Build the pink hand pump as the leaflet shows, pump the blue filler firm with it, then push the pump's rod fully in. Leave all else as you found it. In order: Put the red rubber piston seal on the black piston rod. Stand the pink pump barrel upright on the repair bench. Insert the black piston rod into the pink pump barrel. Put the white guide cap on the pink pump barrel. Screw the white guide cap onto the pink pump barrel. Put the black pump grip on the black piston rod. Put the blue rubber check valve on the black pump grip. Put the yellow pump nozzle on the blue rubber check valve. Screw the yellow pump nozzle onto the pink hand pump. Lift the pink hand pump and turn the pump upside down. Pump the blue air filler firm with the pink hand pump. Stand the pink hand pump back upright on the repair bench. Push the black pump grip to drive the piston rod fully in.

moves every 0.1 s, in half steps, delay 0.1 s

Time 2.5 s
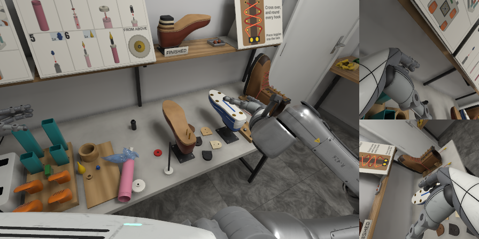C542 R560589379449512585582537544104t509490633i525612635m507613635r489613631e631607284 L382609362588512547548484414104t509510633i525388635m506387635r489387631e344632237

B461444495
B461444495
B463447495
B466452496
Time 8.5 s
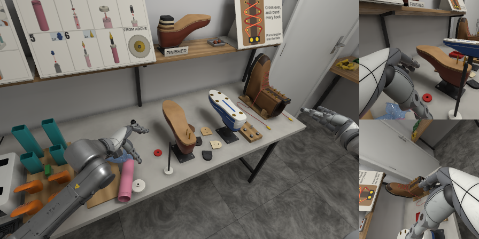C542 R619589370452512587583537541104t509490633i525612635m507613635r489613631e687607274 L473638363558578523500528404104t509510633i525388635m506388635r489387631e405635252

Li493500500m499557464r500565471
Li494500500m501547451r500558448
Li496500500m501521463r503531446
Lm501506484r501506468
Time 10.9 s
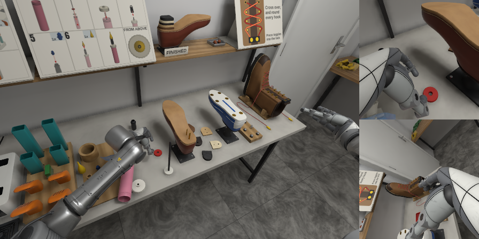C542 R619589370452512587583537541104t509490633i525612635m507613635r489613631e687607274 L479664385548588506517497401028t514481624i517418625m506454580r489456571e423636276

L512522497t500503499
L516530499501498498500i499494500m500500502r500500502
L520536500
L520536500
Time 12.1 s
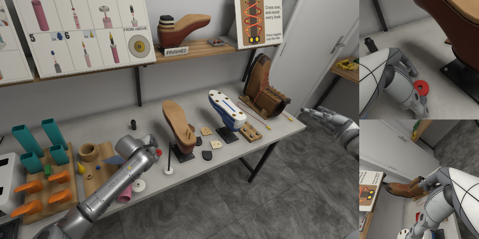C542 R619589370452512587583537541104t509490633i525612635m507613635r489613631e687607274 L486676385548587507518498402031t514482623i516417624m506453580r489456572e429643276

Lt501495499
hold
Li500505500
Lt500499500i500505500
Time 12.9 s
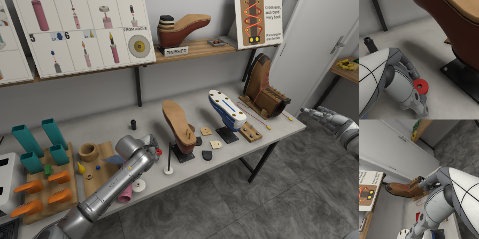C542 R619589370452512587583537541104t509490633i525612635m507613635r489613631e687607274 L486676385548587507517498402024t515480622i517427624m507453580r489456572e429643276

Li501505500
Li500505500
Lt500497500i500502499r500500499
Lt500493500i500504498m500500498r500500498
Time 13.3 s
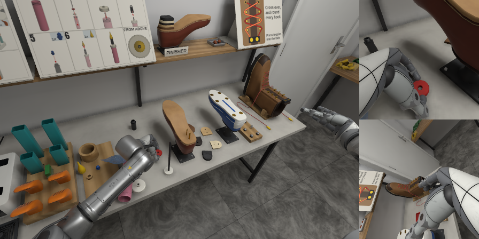C542 R619589370452512587583537541104t509490633i525612635m507613635r489613631e687607274 L486676385548587507517498402023t514482622i518432624m507453580r489456572e429643276

Lm500500496r500500497
Lt501493499i501505498r500500497
Lm500500497r500500497
Lt500494499m500500497r500500497
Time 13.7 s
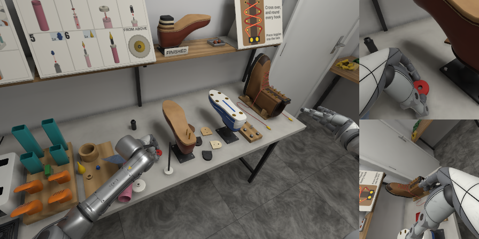C542 R619589370452512587583537541104t509490633i525612635m507613635r489613631e687607274 L486676385548587507517498402020t515479622i518432623m507453577r489456568e429643276

Lt500494499m500500497r500499497
Lt500494499
hold
hold
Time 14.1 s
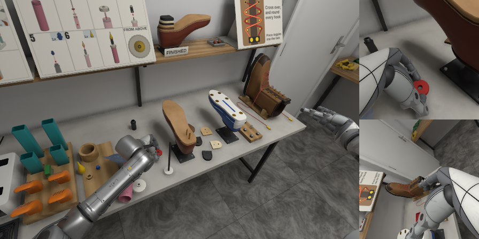C542 R619589370452512587583537541104t509490633i525612635m507613635r489613631e687607274 L486676385548587507518498402020t515479622i518432623m507453573r489455565e429643276

hold
hold
hold
hold
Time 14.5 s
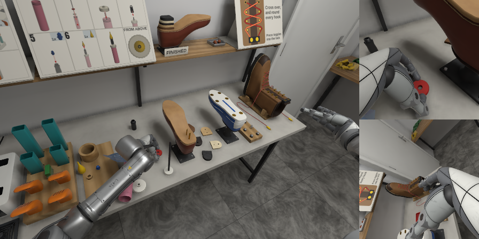C542 R619589370452512587583537541104t509490633i525612635m507613635r489613631e687607274 L486676385548587507518498402020t515479622i518432623m507453573r489455565e429643276

hold
hold
hold
hold
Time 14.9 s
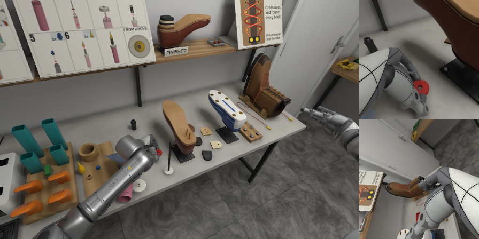C542 R619589370452512587583537541104t509490633i525612635m507613635r489613631e687607274 L486676385548587507518498402020t515479622i518432623m507453573r489455565e429643276

hold
hold
hold
hold
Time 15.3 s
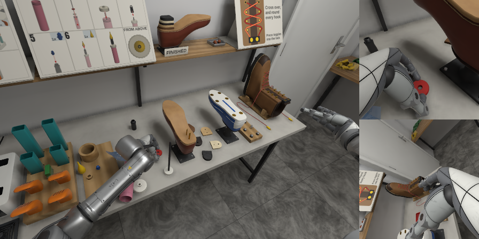C542 R619589370452512587583537541104t509490633i525612635m507613635r489613631e687607274 L486676385548587507518498402020t515479622i518432623m507453573r489455565e429643276

hold
hold
L499494497
L500486496
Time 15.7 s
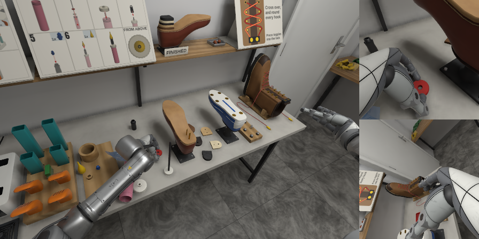C542 R619589370452512587583537541104t509490633i525612635m507613635r489613631e687607274 L486676385548587507518498402020t515479622i518432623m507453573r489455565e429643276

L501470494500502500500e489480508
L504454491498504499500t500494499m500499498r500499498
L507432485499508497500t500495499i500504499
L508414477497510496500t500496499
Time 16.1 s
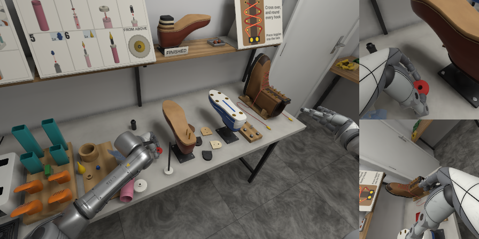C542 R619589370452512587583537541104t509490633i525612635m507613635r489613631e687607274 L486669384548587505516497401020t515479622i518432623m507453572r489455564e427640277

L509400471495512496500t500495500
L507392466494514495500t500494499i501505498m500500499r500500499
L503386464494514495500t500494499i501506498m500500498
L499384464492512494500t500493498i501507497m500499497r500499498
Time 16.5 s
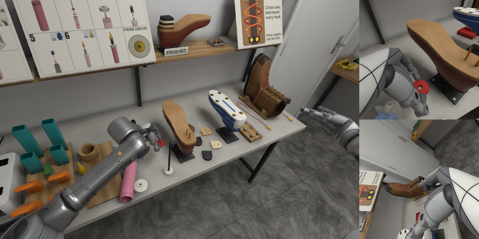C542 R619589370452512587583537541104t509490633i525612635m507613635r489613631e687607274 L488649378551586499507494400020t515478622i518431624m507452571r489454563e422631278

L499386464492512494500t500492499i502508497e476428513
L502392463494510495500t500491498i502509496e479428512
L514414460496510498500t500491498m500500499r500500499e486450507
L529440456502510501500t500490498i501510496e494472504
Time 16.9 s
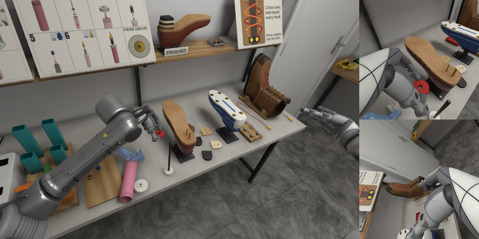C542 R619589370452512587583537541104t509490633i525612635m507613635r489613631e687607274 L489626371554584492500490401021t515478622i519432624m507451568r489453561e416617280

L543470454508508506500t500490498
L548490458512506508500t500490498
L539504468510504507500t500490498
L527506480507502503500t500490498
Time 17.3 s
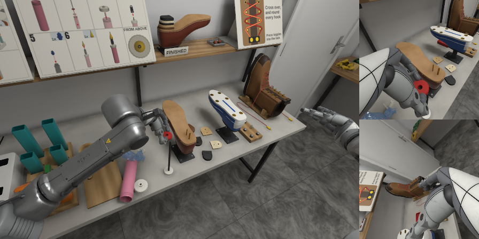C542 R619589370452512587583537541104t509490633i525612635m507613635r489613631e687607274 L498622363550587494496496400021t515478622i518432624m507451568r489454560e415614280

L514504489t500491499i502509497
Lt500494499i501506498
Lt499495499i500505498m500500501r500500501
Lt499495499m500501502r500501502
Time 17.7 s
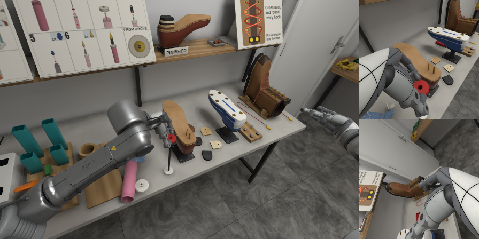C542 R618589370452512587583537541104t509490633i525612635m507613635r489613631e687607274 L500622361549587496495498400021t515478622i518432624m507451568r489454560e416616280

Lt500495499
Lt499495499m500501502r500501502
Lt499495499
Lt499495499
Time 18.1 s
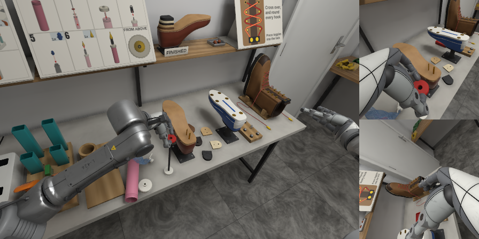C542 R619589370452512587583537541104t509490633i525612635m507613635r489613631e687607274 L500622361549587496495498400020t515478622i518432624m507452570r489455563e416616280

Lt499495499m500500501
Lt499495499
Lt499495499
Lt499495499
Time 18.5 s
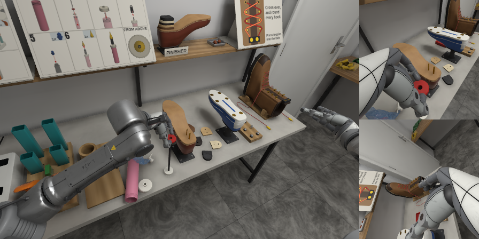C542 R619589370452512587583537541104t509490633i525612635m507613635r489613631e687607274 L500622361549587496495498400020t515479622i518432624m507453571r489455563e416616280

Lt499495499
Lt499495499
Lt499495499
Lt499495499
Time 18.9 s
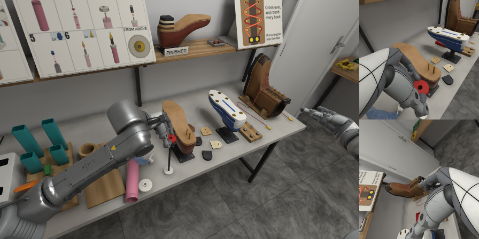C542 R619589370452512587583537541104t509490633i525612635m507613635r489613631e687607274 L500622361549587496495498400020t515479622i518432624m507453571r489455563e416616280

Lt499495499
Lt499495499
Lt499495499
Lt499495499
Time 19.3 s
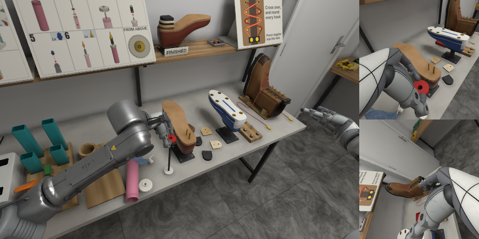C542 R619589370452512587583537541104t509490633i525612635m507613635r489613631e687607274 L500622361549587496495498400020t515479622i518432624m507453571r489455563e416616280

Lt499495499i501505498
Lt499495499
Lt499495499
Lt499495499
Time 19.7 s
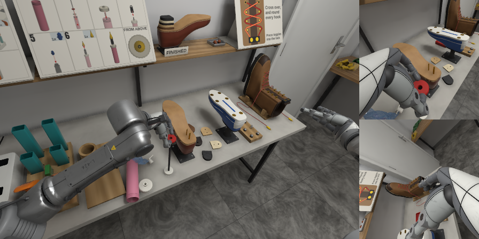C542 R619589370452512587583537541104t509490633i525612635m507613635r489613631e687607274 L500622361549587496495498400020t515479622i518432624m507453571r489455563e416616280

Lt499495499
Lt499495499
Lt499495499
Lt499495499
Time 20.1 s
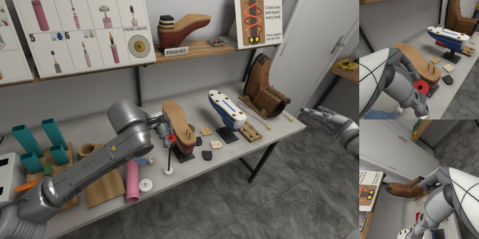C542 R619589370452512587583537541104t509490633i525612635m507613635r489613631e687607274 L500622361549587496495498400020t515479622i518432624m507453571r489455563e416616280

Lt499495499
Lt499495499
Lt499495499
Lt499495499
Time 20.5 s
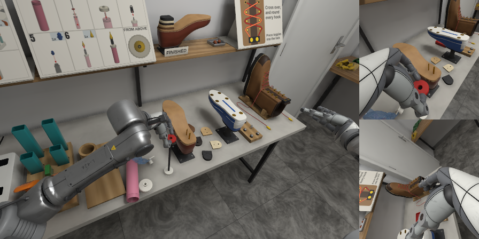C542 R619589370452512587583537541104t509490633i525612635m507613635r489613631e687607274 L500622361549587496495498400020t515479622i518432624m507453571r489455563e416616280

Lt499495499
Lt499495499
Lt499495499
Lt499495499
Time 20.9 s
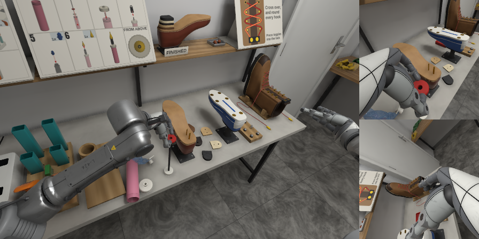C542 R619589370452512587583537541104t509490633i525612635m507613635r489613631e687607274 L500622361549587496495498400020t515479622i518432624m507453571r489455563e416616280

Lt499495499
Lt499495499
Lt499495499
Lt499495499
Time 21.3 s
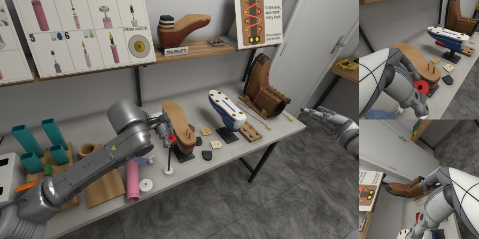C542 R619589370452512587583537541104t509490633i525612635m507613635r489613631e687607274 L500622361549587496495498400020t515479622i518432624m507453571r489455563e416616280

Lt499495499
Lt499495499
Lt499495499
Lt499495499
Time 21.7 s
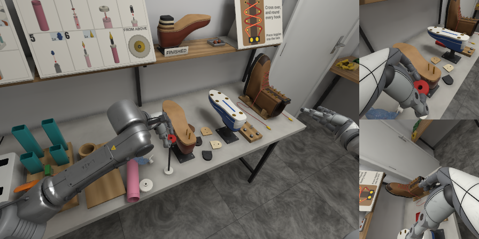C542 R619589370452512587583537541104t509490633i525612635m507613635r489613631e687607274 L500622361549587496495498400020t515479622i518432624m507453571r489455563e416616280

Lt499495499
Lt499495499
Lt499495499
Lt499495499
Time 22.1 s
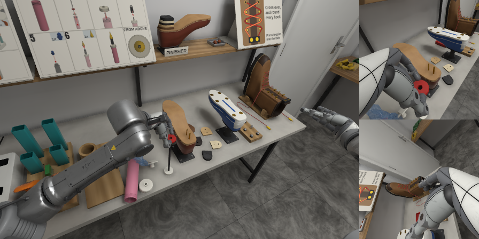C542 R619589370452512587583537541104t509490633i525612635m507613635r489613631e687607274 L500622361549587496495498400020t515479622i518432624m507453571r489455563e416616280

Lt499495499
Lt499495499
Lt499495499
Lt499495499
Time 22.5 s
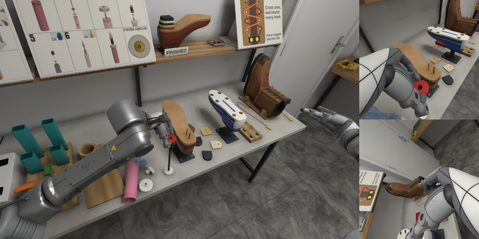C542 R619589370452512587583537541104t509490633i525612635m507613635r489613631e687607274 L500622361549587496495498400020t515479622i518432624m507453571r489455563e416616280

Lt499495499
Lt499495499
Lt499495499
Lt499495499
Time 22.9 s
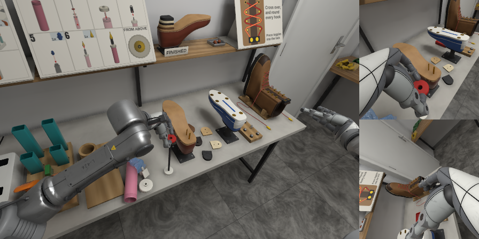C542 R619589370452512587583537541104t509490633i525612635m507613635r489613631e687607274 L500622361549587496495498400020t515479622i518432624m507453571r489455563e416616280

Lt499495499
Lt499495499
Lt499495499
Lt499495499
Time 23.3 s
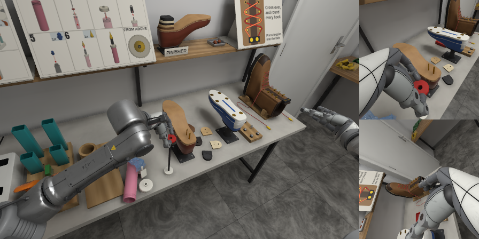C542 R619589370452512587583537541104t509490633i525612635m507613635r489613631e687607274 L500622361549587496495498400020t515479622i518432624m507453571r489455563e416616280

Lt499495499
Lt499495499
Lt499495499
Lt499495499
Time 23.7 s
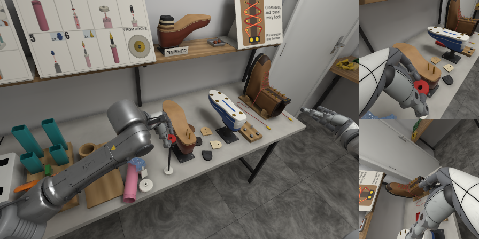C542 R619589370452512587583537541104t509490633i525612635m507613635r489613631e687607274 L500622361549587496495498400020t515479622i518432624m507453571r489455563e416616280

Lt499495499
Lt499495499
Lt499495499
Lt499495499
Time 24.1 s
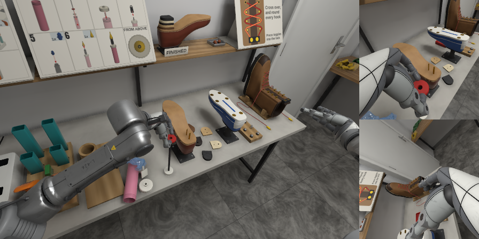C542 R619589370452512587583537541104t509490633i525612635m507613635r489613631e687607274 L500622361549587496495498400020t515479622i518432624m507453571r489455563e416616280

Lt499495499
Lt499495499
Lt499495499
Lt499495499
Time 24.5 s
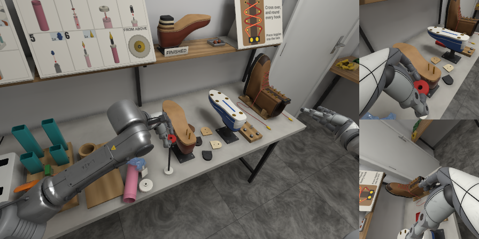C542 R619589370452512587583537541104t509490633i525612635m507613635r489613631e687607274 L500622361549587496495498400020t515479622i518432624m507453571r489455563e416616280

Lt499495499
Lt499495499
Lt499495499
Lt499495499
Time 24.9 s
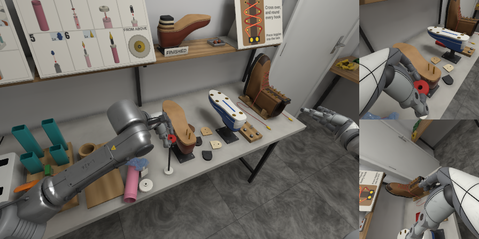C542 R619589370452512587583537541104t509490633i525612635m507613635r489613631e687607274 L500622361549587496495498400020t515479622i518432624m507453571r489455563e416616280

Lt499495499
Lt499495499
Lt499495499
Lt498495499
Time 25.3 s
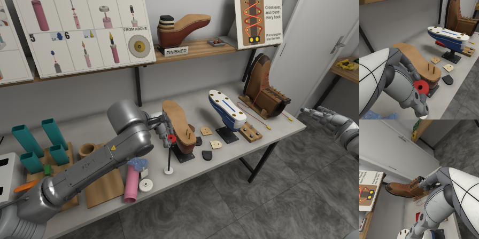C542 R619589370452512587583537541104t509490633i525612635m507613635r489613631e687607274 L500622361549587496495498400020t515479622i518432624m507453571r489455563e416616280

Lt498495499
Lt498495499
Lt498495499
Lt498495499
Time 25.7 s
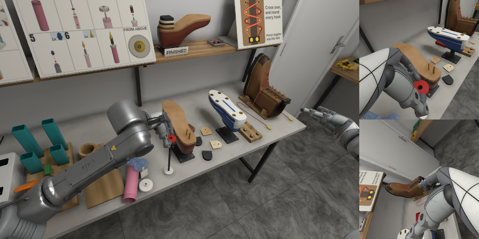C542 R619589370452512587583537541104t509490633i525612635m507613635r489613631e687607274 L500622361549587496495498400020t515479622i518432624m507453571r489455563e416616280

Lt498495499
Lt498495499
Lt498495499
Lt498495499
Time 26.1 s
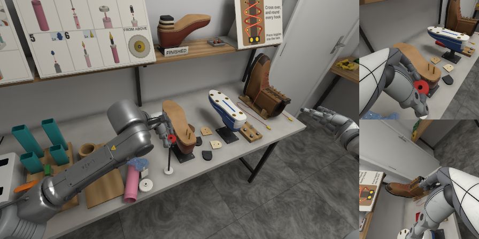C542 R619589370452512587583537541104t509490633i525612635m507613635r489613631e687607274 L500622361549587496495498400020t515479622i518432624m507453571r489455563e416616280

Lt498495499
Lt498495499
Lt498495499
Lt498495499
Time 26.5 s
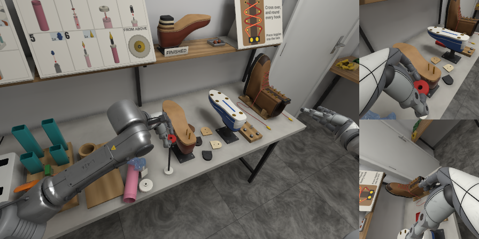C542 R619589370452512587583537541104t509490633i525612635m507613635r489613631e687607274 L500622361549587496495498400020t515479622i518432624m507453571r489455563e416616280

Lt498495499
Lt498495499
Lt498495499
Lt498495499
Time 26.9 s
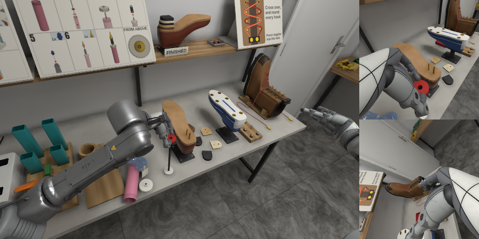C542 R619589370452512587583537541104t509490633i525612635m507613635r489613631e687607274 L500622361549587496495498400020t515479622i518432624m507453571r489455563e416616280

Lt498495499
Lt498495499
L499500497t498495499
L497504496t498495499
